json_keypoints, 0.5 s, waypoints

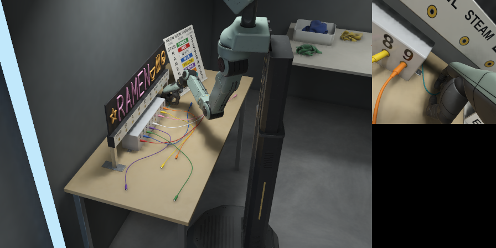R 437 -497 866, 0 -3 -100, 94 -34 1, 11, tips 22 35 129, 24 77 131, 8 53 90, -13 48 80. Base. Camera 142 1688 2305, 7 -81 -59, -100 -9 0
{"arm": {"points": [436.8, -492.7, 986.3, 422.5, -491.7, 866.2, 451.2, -502.0, 866.6], "thumb": [22.1, 35.3, 128.9], "index": [23.6, 77.2, 130.8], "middle": [7.9, 52.5, 89.7], "ring": [-13.4, 48.2, 80.0]}, "base": [0.0, 0.0, 0.000]}

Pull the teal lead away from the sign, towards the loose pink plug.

{"arm": {"points": [442.0, -494.0, 967.6, 427.5, -492.9, 847.5, 456.5, -503.6, 847.9], "thumb": [22.2, 35.3, 128.9], "index": [23.4, 77.2, 130.4], "middle": [7.8, 52.7, 90.0], "ring": [-13.4, 48.0, 80.1]}, "base": [0.3, 0.0, 0.000]}
